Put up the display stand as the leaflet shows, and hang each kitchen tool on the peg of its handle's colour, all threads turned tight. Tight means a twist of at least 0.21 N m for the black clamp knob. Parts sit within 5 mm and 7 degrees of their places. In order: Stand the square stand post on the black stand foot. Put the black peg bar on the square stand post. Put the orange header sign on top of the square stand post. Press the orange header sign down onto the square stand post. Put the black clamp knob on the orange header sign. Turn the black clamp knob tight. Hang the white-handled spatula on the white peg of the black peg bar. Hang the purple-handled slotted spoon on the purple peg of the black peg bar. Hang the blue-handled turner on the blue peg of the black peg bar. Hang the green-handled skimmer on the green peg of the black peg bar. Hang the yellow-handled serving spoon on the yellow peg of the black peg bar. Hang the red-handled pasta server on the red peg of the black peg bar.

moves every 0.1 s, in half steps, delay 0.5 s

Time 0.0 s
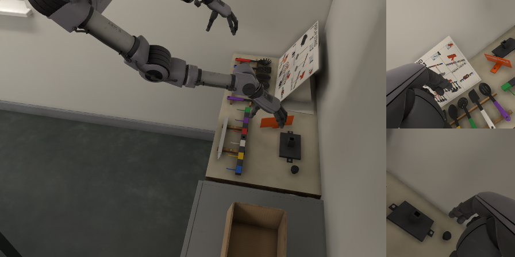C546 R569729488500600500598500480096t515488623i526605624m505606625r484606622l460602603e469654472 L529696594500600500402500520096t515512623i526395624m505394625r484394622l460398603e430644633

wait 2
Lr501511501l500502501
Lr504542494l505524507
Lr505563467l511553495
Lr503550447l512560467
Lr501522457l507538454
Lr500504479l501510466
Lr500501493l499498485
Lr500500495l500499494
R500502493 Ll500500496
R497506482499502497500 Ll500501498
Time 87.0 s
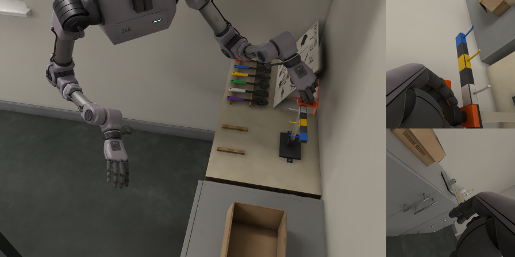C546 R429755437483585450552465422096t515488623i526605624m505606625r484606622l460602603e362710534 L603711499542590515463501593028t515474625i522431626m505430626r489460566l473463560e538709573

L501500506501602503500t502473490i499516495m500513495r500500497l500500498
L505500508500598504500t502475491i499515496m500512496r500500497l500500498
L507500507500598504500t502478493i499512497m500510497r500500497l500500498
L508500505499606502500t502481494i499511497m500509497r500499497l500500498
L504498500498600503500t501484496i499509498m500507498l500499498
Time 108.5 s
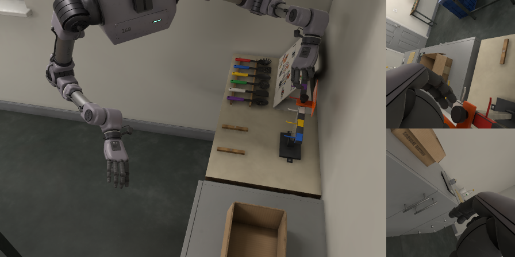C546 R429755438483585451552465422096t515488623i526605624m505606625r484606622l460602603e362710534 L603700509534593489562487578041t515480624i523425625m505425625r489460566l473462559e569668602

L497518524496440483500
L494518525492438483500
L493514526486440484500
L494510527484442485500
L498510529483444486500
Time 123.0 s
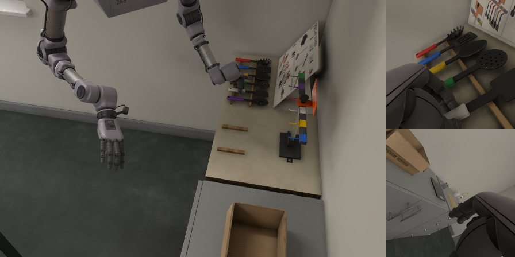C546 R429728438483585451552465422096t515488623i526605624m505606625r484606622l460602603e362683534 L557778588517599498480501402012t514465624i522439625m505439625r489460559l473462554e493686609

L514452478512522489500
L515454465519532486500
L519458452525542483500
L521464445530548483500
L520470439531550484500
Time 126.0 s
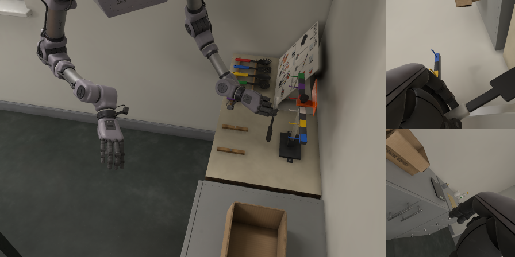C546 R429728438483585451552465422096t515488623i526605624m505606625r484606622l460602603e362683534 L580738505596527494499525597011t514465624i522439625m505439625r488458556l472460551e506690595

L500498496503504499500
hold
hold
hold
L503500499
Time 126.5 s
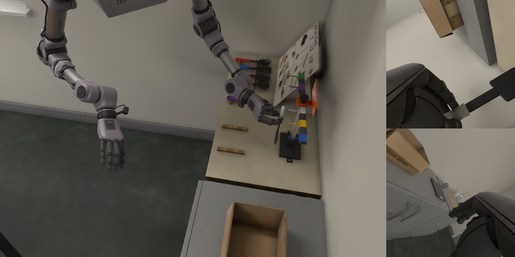C546 R429728438483585451552465422096t515488623i526605624m505606625r484606622l460602603e362683534 L583735494597517480520500598011t515465624i522439625m505439625r488458556l472460551e512689593

L507500500
L512500500500502500500
L514500500502502501500
L515500498
L517500496
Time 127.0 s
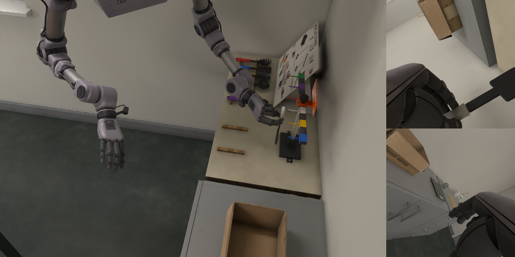C546 R429728438483585451552465422096t515488623i526605624m505606625r484606622l460602603e362683534 L583735493596517479521500598011t515465624i522439625m505439625r488458556l472460551e512689593

L519500496
L522502495
L522502495
L519502496
L514502497
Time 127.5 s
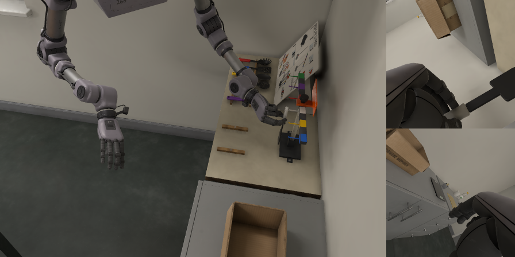C546 R429728438483585451552465422096t515488623i526605624m505606625r484606622l460602603e362683534 L587735493596518478522499598011t515465624i522439625m505439625r488458556l472460551e516689592

L508502498
L506500499
hold
hold
hold
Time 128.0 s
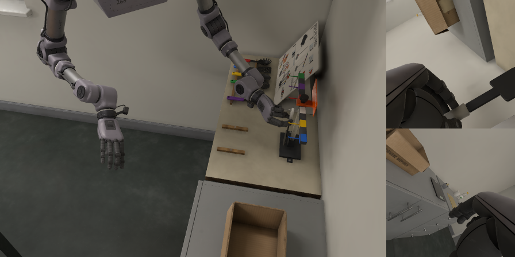C546 R429728438483585451552465422096t515488623i526605624m505606625r484606622l460602603e362683534 L592735492596518478522499598011t515465624i522439625m505439625r488458556l472460551e520688590

L500502500
L500504500t506470486i499518493m500516493r500499500
Lt502489497i499506498m500506498r500499500
Lt499500500i500499500m500499500r500501500
Lt499500500r500501500
Lt500500499i500499500m500499500
hold
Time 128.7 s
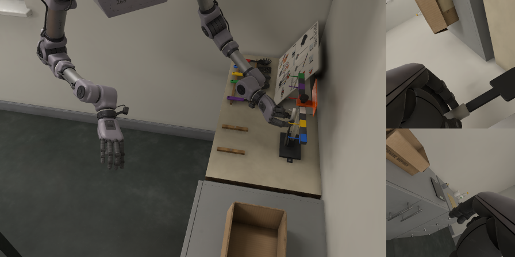C546 R429728438483585451552465422096t515488623i526605624m505606625r484606622l460602603e362683534 L593736492596518478522499598012t515465624i522439625m505439625r488458556l472460551e520688589

Lt500502500i500497500m500498500
Lt500507500i501494500m500494500r500501503l500501502
Lm500494499r500501505l500501504
Lt500504500i500498500m500497500r500502506l500501505
L497500501r500501506l500501505
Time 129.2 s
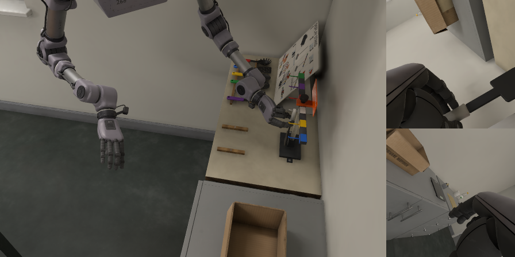C546 R429728438483585451552465422096t515488623i526605624m505606625r484606622l460602603e362683534 L593736492596518478522499598016t515468624i522437626m505437626r488458556l472460551e520688589

L494500501t500502500i500499500m500499500r500500505l500501504
L486498503r500500503l500501503
L474496507l500501502
L462494511497500501500
L458496518492494505500
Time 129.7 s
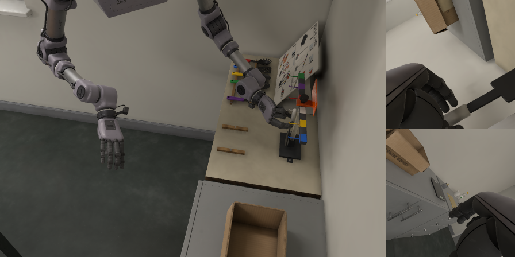C546 R429728438483585451552465422096t515488623i526605624m505606625r484606622l460602603e362683534 L593736492596518478522499598028t515474624i522431626m505431625r489460562l473461555e520688590

L459500526485486509500
L468506539474478514500
L478510545465470518500i500499500m500499500
L482514550461464520500
L483516553460460522500
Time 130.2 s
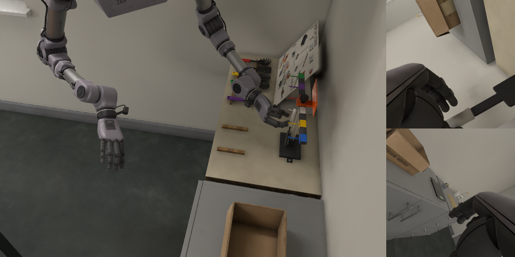C546 R429728438483585451552465422096t515488623i526605624m505606625r484606622l460602603e362683534 L586735494596518479522501598031t515476624i523430626m505430625r489460566l473463559e514689593

L484516554459458524500
L486516555458456521500
L487516554461456520500
L485514552461456520500
L484514554459454519500
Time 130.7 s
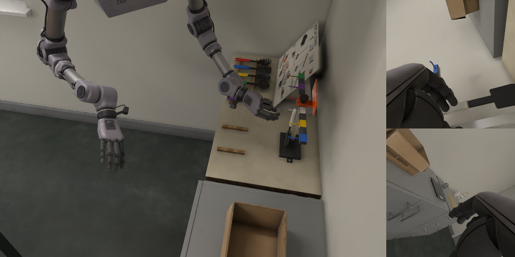C546 R429728438483585451552465422096t515488623i526605624m505606625r484606622l460602603e362683534 L578738508594533499489534593032t515476624i523429626m505430625r489460566l473463559e501690595

L485516552460454517500
L486518555459452519500
L487516554460454517500
L485516552461452516500
L485516552463452514500
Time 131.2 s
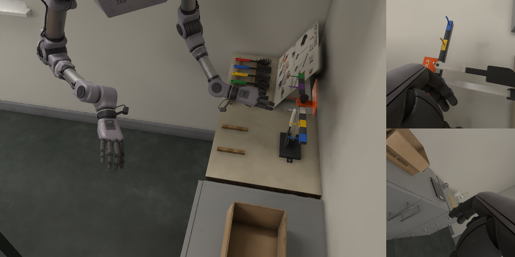C546 R429728438483585451552465422096t515488623i526605624m505606625r484606622l460602603e362683534 L574743522583553517450557565032t515476624i523429626m505430625r489460566l473463559e490691593

L485518552463452514500
L484518554463450514500
L484518551464450512500
L481520552464448512500
L479520551464448512500
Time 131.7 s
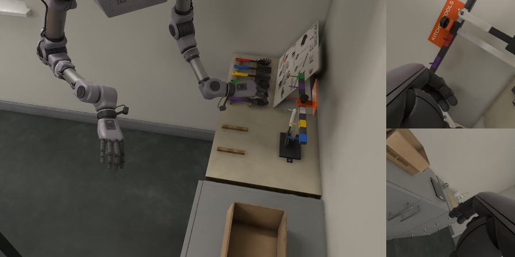C546 R429728438483585451552465422096t515488623i526605624m505606625r484606622l460602603e362683534 L569749538562574526422561512032t515476624i523429626m505430625r489460566l473463559e483691591

L479520551464448512500
L479520551464448512500
L478520550466448512500
L475520550469446511500
L475520546471446512500
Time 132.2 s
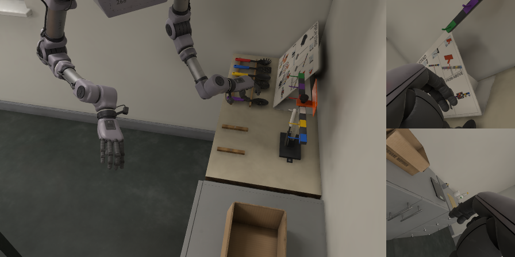C546 R429728438483585451552465422096t515488623i526605624m505606625r484606622l460602603e362683534 L563755552540589521423545455032t515476624i523429626m505430625r489460566l473463559e481690592

L478518543474452512500
L481514538479460510500
L487510525486472507500
L491506513492484505500
L497502505496492502500
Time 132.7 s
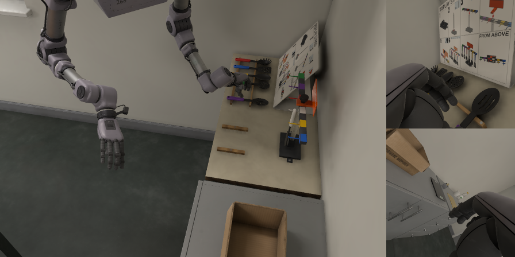C546 R429728438483585451552465422096t515488623i526605624m505606625r484606622l460602603e362683534 L556761566523597505454516413032t515476624i523429626m505430625r489460566l473463559e483689598

hold
hold
hold
L503510499
L504522498
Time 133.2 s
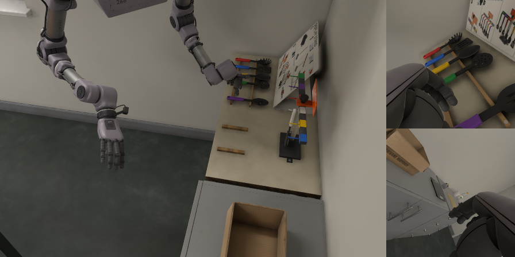C546 R429728438483585451552465422096t515488623i526605624m505606625r484606622l460602603e362683534 L551764573516599496480499402032t515476624i523429626m505430625r489460566l473463559e486687604

L507536497
L509546496501500498500
L509544496
L507536497t500499500i500503499m500501500
L503524499t501497500
